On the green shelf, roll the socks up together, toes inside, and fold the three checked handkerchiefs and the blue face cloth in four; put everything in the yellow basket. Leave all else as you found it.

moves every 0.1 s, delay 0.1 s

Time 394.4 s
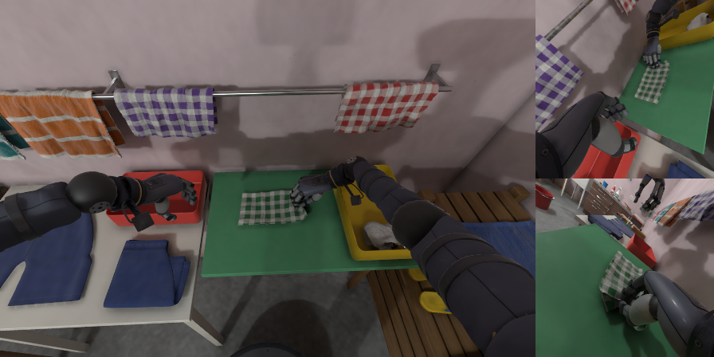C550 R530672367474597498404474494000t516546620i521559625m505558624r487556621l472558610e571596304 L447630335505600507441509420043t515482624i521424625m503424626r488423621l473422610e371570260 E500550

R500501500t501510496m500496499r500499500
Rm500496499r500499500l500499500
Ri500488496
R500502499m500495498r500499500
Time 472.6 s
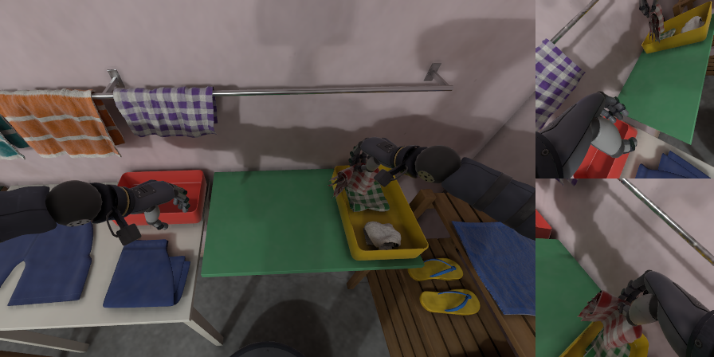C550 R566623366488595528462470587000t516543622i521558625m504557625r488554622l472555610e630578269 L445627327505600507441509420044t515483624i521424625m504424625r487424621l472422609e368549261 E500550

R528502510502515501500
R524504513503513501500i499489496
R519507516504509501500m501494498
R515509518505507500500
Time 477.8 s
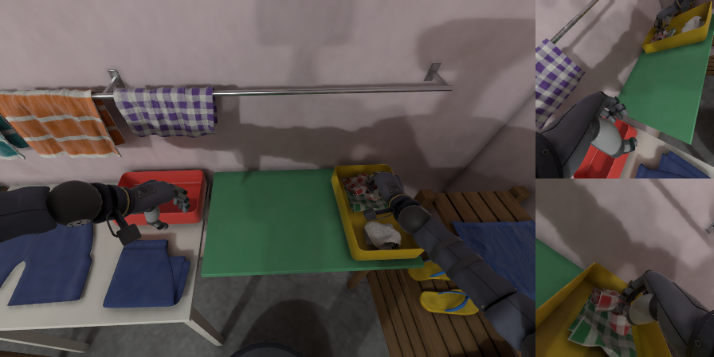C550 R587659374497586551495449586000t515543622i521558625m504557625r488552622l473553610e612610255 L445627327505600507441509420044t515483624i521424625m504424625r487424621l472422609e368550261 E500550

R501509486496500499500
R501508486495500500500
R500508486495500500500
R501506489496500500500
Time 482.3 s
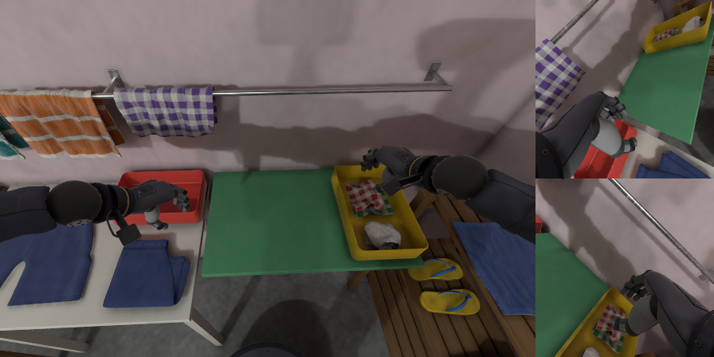C550 R567615350495597523475476594046t515516624i521577625m504577626r487577622l472579610e635574260 L445627327505600507441509420044t515483624i521424625m504424625r487424621l472422609e368550261 E500550

hold
hold
R492496500501500501500 L498494502501498500500
R482491501 L495487506501497499500r500499500l500499500
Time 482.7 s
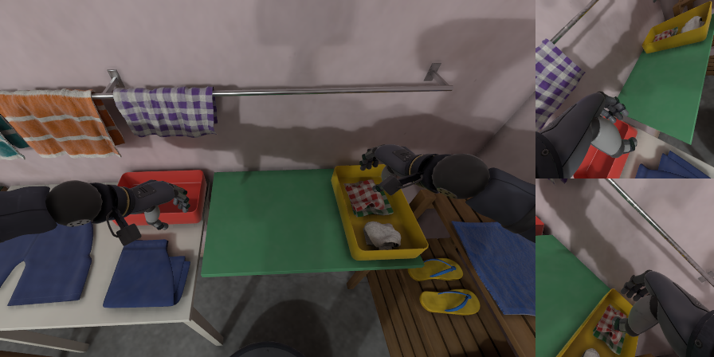C550 R566614350494597523474476594046t515516624i521577625m504577626r487577622l472579610e635574260 L445627327505600507441509419044t515483624i521424625m504424625r487424621l472422609e368550261 E500550

R472486502501500502500 L492481509502495499500
R465483502502499502500 L489477511502493499500
R463481502502499502500 L489474512502492499500
R462481502502500502500 L489474512502492499500
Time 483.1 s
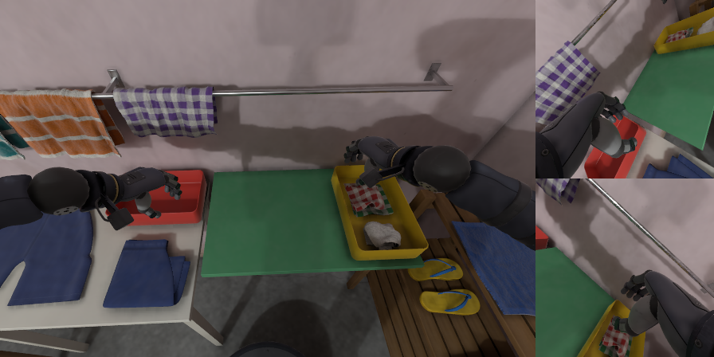C550 R553608350491596525474473593046t515516624i521577625m504577626r487577622l472579610e630580267 L441617332505599511449512415044t515483624i521424625m504424625r487423621l472421609e367548257 E500550

R462481503502500503500 L490474512502493499500
R462481503502499503500 L489474512503493499500t500501500i500499500m500499500
R463481502502499502500 L489474512503493499500
R463482502502499502500e472504530 L489474512502493499500
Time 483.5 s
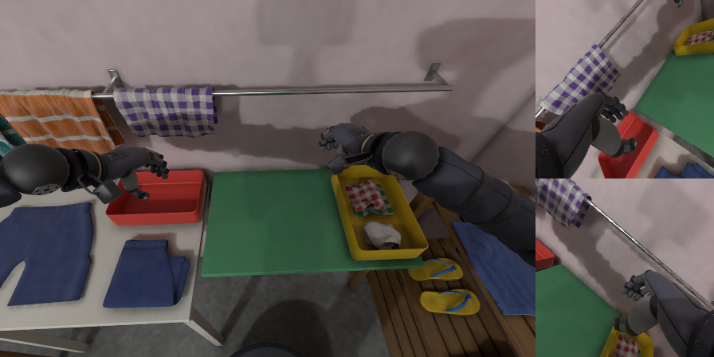C550 R536599351487595528475469592046t515516624i521577625m504577626r487577622l472579610e619586280 L436606337506599515459516410045t515483624i521423625m504423625r487423621l472421609e366547254 E500550

R462482502501499503500 L489474512502492499500
R462481502502500503500 L490474512503492499500
R463481502502500502500 L490474512503493499500
R463481502502499502500 L489474513502493499500r500499500l500499500
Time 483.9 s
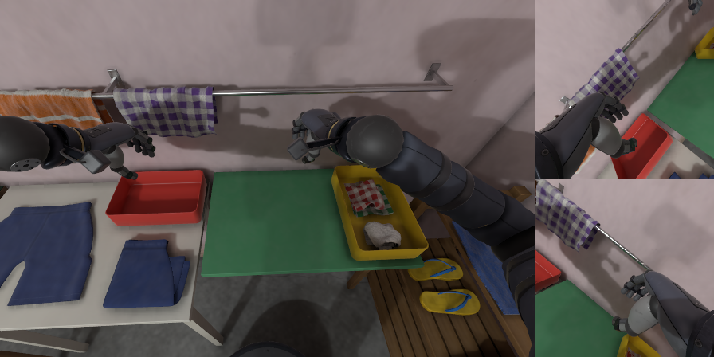C550 R519591352483594530476466591046t515516624i521577625m504577626r487577622l472579610e606588293 L431594343505598519470520407045t515483624i521423625m504423625r487423621l472421609e366546252 E500550

R463482503502499503500 L489475513502492499500
R464483506502500503500 L491476514503493499500e502491504
R466484510502501502500 L492479517502494499500
R468485514e468489519 L492481520501495500500
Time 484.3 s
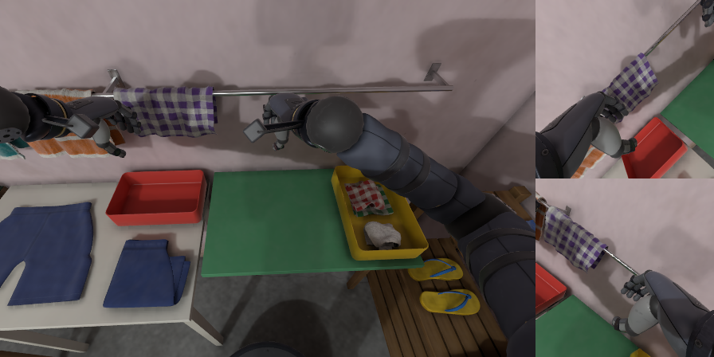C550 R503583354480592533477463590046t515516624i521577625m504577626r487577622l472579610e590588303 L427583349505597524481524405045t515483624i521423625m504423625r487422621l473420609e367543253 E500550

R469486518501502501500e469487517 L492485522501496500500
R470486521501503502500e468489514 L493486524502497500500
R470487521501503502500e468489512 L493486525501497500500
R471487521502502501500e469487511 L493486525501497500500
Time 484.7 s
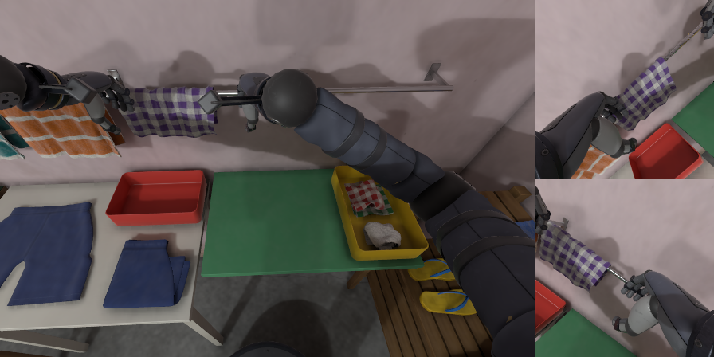C550 R489577363479592534480462590046t515516624i521577625m504577626r487577622l472579610e575583310 L423576359504597525487525404045t515483624i521423625m504423625r487422621l473420609e368539259 E500550

R471487522502502501500e469486509 L494486524501497500500
R471488522501503502500e469486507 L494487524501496500500
R472488521502503502500 L493488524501496500500
R473490520502503501500 L493490523501497500500
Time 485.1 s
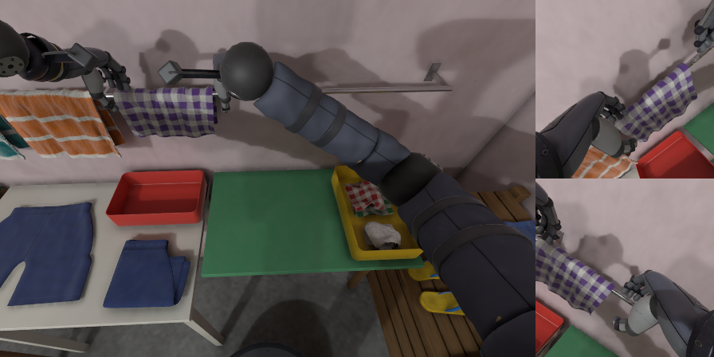C550 R476571372479591537485460590046t515516624i521577625m504577626r487577622l472579610e561576315 L420570370502597526492526404045t515483624i521423625m504423625r487422621l473420609e372535266 E500550

R477494518501502501500e478481505 L495493520501497500500
R481498515501502501500e487481504 L496497516
R487503513e493484503 L498503512501499500500
R491508510e498488502 L500509509
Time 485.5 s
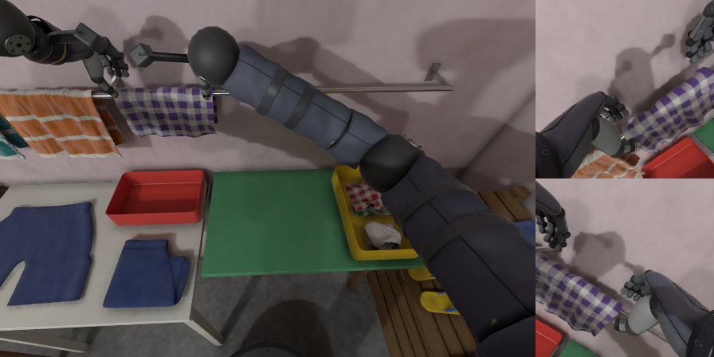C550 R466569380479590539488458590046t515516624i521577625m504577626r487577622l472579610e551568316 L418568379502596527495527404045t515483624i521423625m504423625r487422621l473420609e375533272 E500550

R495512508e502490502 L500513506
R497514507e503491502 L500515505
R498515506e502492502 L500516504
R498514506e502494501 L501516504
